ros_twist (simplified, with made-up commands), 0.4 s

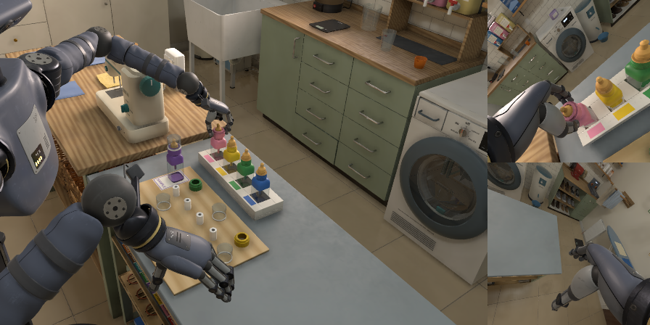R 473 -385 378, 0 0 -100, 100 0 0, 96, tips 15 -12 123, 21 106 124, 4 106 125, -13 107 122, -28 104 102. L 539 492 146, -1 1 -100, -92 -39 0, 38, tips 16 -20 124, 24 -73 125, 6 -74 125, -10 -43 57, -22 -42 51. Base. Camera 507 -902 987, 7 82 -57, 100 -6 4

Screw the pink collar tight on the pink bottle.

right_twist: {linear: {x: 0.000, y: 0.000, z: 0.000}, angular: {x: 0.00, y: 0.00, z: 0.00}}
right_gripper: {position: 0.096}
right_thumb: {thumb_x: 0.000, thumb_y: 0.000, thumb_z: 0.000}
right_index: {index_x: 0.000, index_y: 0.000, index_z: 0.000}
right_middle: {middle_x: 0.000, middle_y: 0.000, middle_z: 0.000}
right_ring: {ring_x: 0.000, ring_y: 0.000, ring_z: 0.000}
right_little: {little_x: 0.000, little_y: 0.000, little_z: 0.000}
left_twist: {linear: {x: -0.001, y: 0.001, z: -0.003}, angular: {x: 0.00, y: 0.00, z: -1.18}}
left_gripper: {position: 0.024}
left_thumb: {thumb_x: -0.001, thumb_y: 0.016, thumb_z: 0.003}
left_index: {index_x: 0.002, index_y: -0.008, index_z: 0.002}
left_middle: {middle_x: 0.000, middle_y: -0.008, middle_z: 0.003}
left_ring: {ring_x: 0.000, ring_y: 0.000, ring_z: 0.000}
left_little: {little_x: 0.000, little_y: 0.000, little_z: 0.000}
cmd_vel: {linear: {x: 0.000, y: 0.000}, angular: {z: 0.000}}
